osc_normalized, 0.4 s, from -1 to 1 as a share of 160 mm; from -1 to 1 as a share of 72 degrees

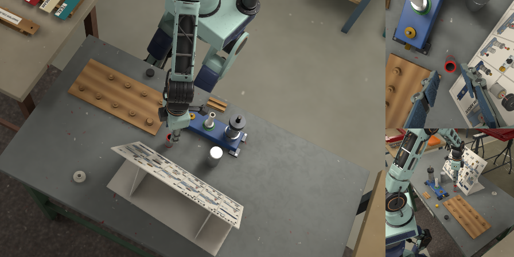R 455 248 119, -1 -1 -100, 56 83 -1, 46. Base. Camera 978 559 1495, -38 -18 -91, -64 75 12

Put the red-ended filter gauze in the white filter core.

[0.007, 0.005, -0.079, 0.000, 0.000, 0.000, 0.34, 0.000, 0.000, 0.000]
